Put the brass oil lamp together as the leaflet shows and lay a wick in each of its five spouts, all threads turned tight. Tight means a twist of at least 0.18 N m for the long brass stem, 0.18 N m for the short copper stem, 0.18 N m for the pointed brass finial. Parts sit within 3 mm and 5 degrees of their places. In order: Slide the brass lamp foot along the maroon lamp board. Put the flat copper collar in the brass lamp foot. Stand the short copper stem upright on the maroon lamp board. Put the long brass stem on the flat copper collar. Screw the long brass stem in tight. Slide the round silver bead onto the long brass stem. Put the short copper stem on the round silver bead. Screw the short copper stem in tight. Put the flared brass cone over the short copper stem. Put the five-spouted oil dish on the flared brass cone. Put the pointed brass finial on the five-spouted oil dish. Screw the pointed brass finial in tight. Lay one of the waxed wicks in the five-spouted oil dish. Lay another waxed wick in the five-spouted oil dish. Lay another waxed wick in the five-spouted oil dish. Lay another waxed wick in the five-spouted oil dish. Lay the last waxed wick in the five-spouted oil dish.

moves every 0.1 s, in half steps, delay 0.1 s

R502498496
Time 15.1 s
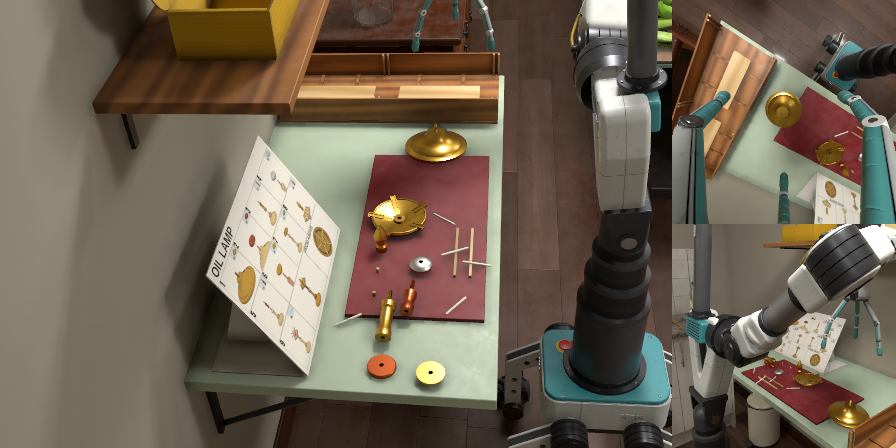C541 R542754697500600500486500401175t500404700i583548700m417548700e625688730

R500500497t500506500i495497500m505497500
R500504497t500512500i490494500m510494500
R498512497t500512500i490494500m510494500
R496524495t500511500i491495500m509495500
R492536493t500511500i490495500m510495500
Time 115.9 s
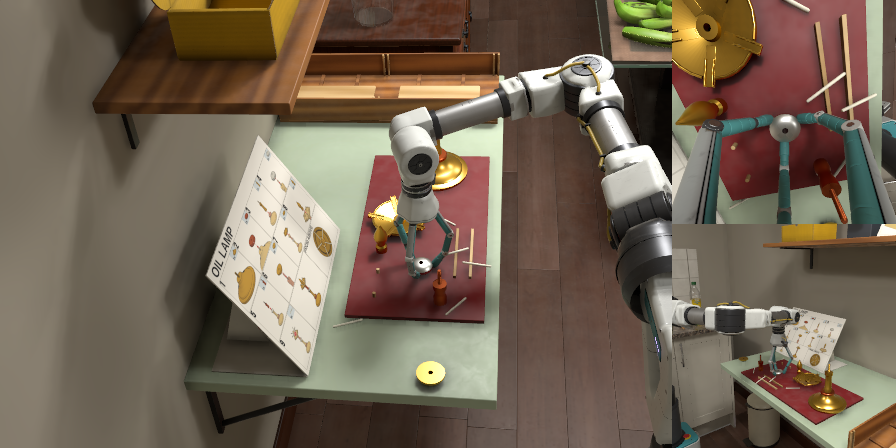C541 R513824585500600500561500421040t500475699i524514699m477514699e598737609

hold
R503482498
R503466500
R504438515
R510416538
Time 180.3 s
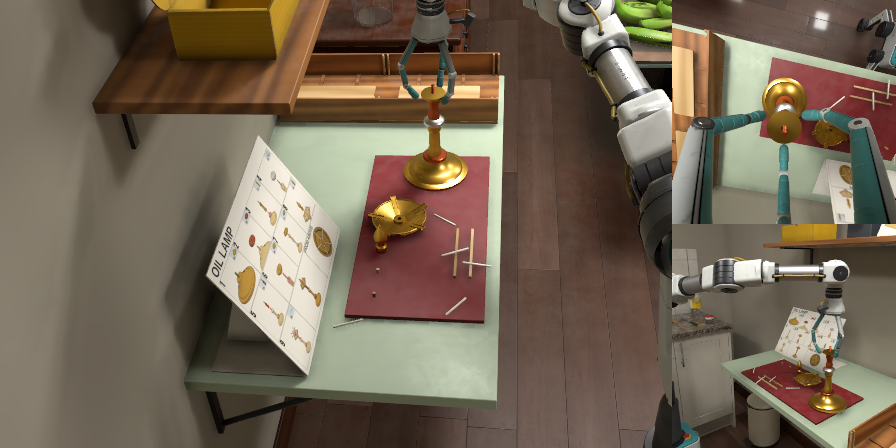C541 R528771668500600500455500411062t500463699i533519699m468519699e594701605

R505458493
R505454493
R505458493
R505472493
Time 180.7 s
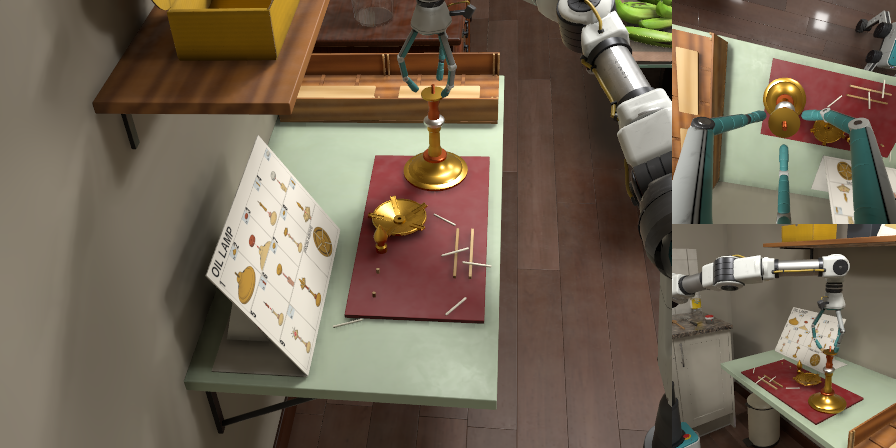C541 R528765668500600500455500411062t500463699i533519699m468519699e593698605

hold
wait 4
R505496493
R507496492
R508496491
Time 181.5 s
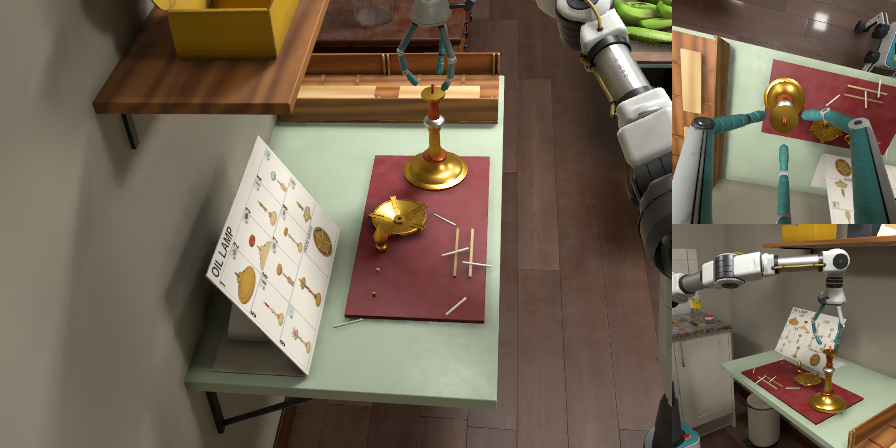C541 R528762668500600500455500411062t500463699i533519699m468519699e593697604

hold
hold
hold
R491498492500496500500t500498500i502501500m498501500
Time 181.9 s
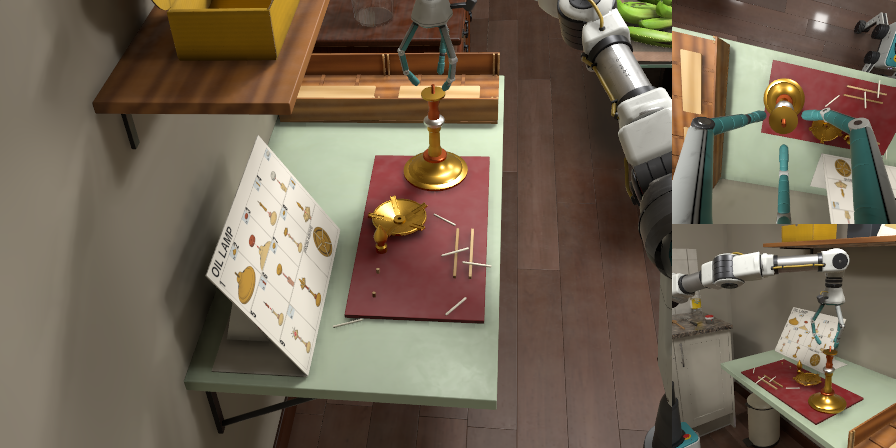C541 R528762668500600500455500411062t500463699i533519699m468519699e594697604

R476498489500490500500t500492500i507504500m493504500
R448504480500482500500t500487500i511507500m489507500
R427516469500472500500t500483500i514508500m485509500
R414544446500458500500t500483500i515509500m485509500e436522487
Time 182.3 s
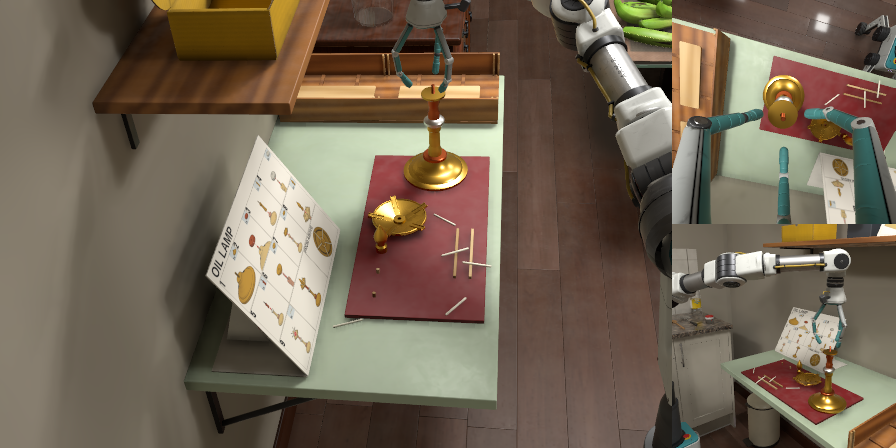C541 R522763666500600500461500408082t500452699i541524699m459524699e586697603

R415572425501450502500t500483500i516509500m484509500
R435598406500446503500t500483500i516509500m485509500
R458612396500446503500t500487501i512507500m488507500
R477620391498448501500
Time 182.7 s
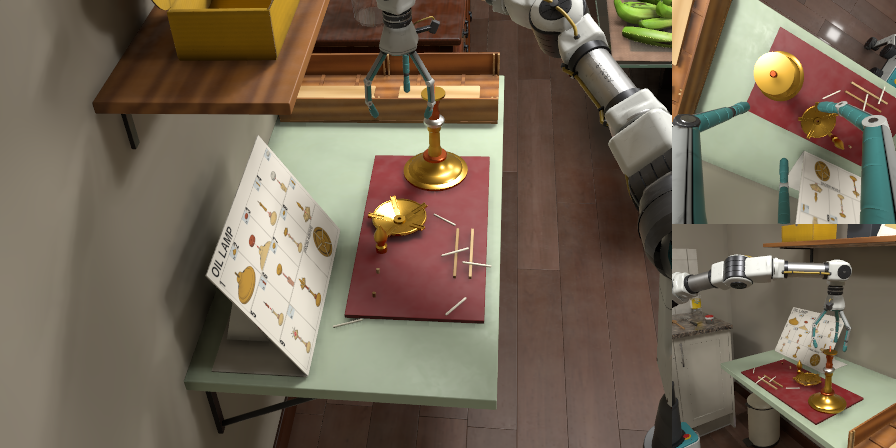C541 R508776654501600500490500401128t500430699i561535700m440535699e584700603

R487622390498450501500t500498500
R494624390498454501500e518542513
R496622393498456501500
R499612409498462501500
